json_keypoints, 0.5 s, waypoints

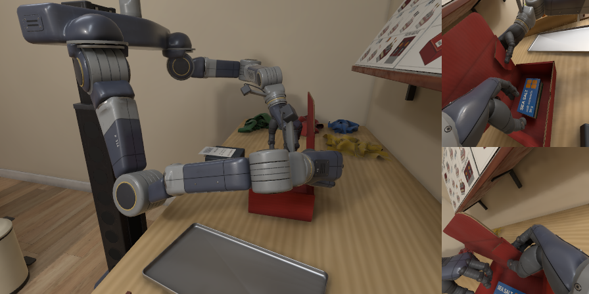R 587 -125 152, -11 94 -31, 99 12 0, 8, tips 14 27 124, 24 49 125, 3 51 126, -10 42 58, -22 41 53. L 496 -5 115, -6 -6 -100, -68 73 0, 49, tips 15 -14 124, 24 -78 125, 6 -79 125, -9 -41 66, -21 -39 60. Base. Camera 525 -714 378, -27 90 -34, 96 28 -1
{"right": {"points": [600.7, -238.7, 189.0, 573.1, -127.1, 152.0, 601.0, -123.7, 151.9], "thumb": [13.9, 26.7, 124.3], "index": [24.2, 49.1, 125.0], "middle": [3.4, 50.5, 125.8], "ring": [-9.8, 41.7, 58.4], "little": [-21.8, 41.2, 52.6]}, "left": {"points": [504.1, 2.6, 234.6, 472.8, 20.7, 115.1, 519.9, -29.8, 115.1], "thumb": [15.0, -14.4, 124.4], "index": [24.1, -78.2, 125.3], "middle": [6.3, -78.8, 125.1], "ring": [-9.5, -40.5, 65.7], "little": [-21.1, -39.4, 60.0]}, "base": [0.0, 0.0, 0.000]}

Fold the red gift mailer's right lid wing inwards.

{"right": {"points": [592.3, -261.4, 188.4, 537.1, -153.0, 151.5, 620.2, -143.1, 151.3], "thumb": [15.0, 1.0, 123.3], "index": [24.4, 83.3, 123.3], "middle": [3.6, 83.5, 124.0], "ring": [-9.7, 41.6, 60.5], "little": [-21.7, 40.2, 56.6]}, "left": {"points": [510.0, 99.6, 260.9, 464.1, 99.6, 145.4, 511.2, 54.9, 144.9], "thumb": [15.2, -16.9, 124.3], "index": [23.9, -76.7, 125.1], "middle": [6.3, -76.8, 125.9], "ring": [-10.5, -40.5, 65.7], "little": [-21.2, -39.4, 60.2]}}
